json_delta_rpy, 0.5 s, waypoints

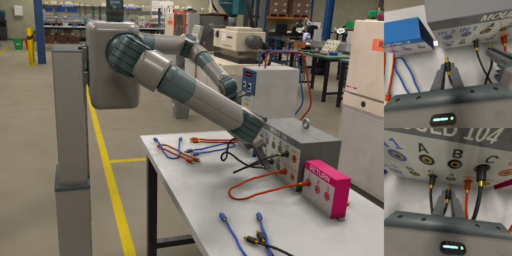R 697 -24 910, 50 0 -87, 0 -100 0, 17. L 659 163 988, 34 0 -94, 1 -100 0, 17. Base. Camera -98 -1466 1544, 29 92 -28, 96 -29 3

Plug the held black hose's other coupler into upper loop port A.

{"right": {"position": {"x": 27.6, "y": -1.9, "z": 0.1}, "rotation": {"roll": -0.1, "pitch": -0.1, "yaw": 0.1}, "grip": 0.00}, "left": {"position": {"x": -0.3, "y": 0.3, "z": 0.3}, "rotation": {"roll": 0.1, "pitch": 0.3, "yaw": 0.2}, "grip": 0.00}, "base": {"forward": 0.7, "left": 0.0, "turn_left": 0.0}}
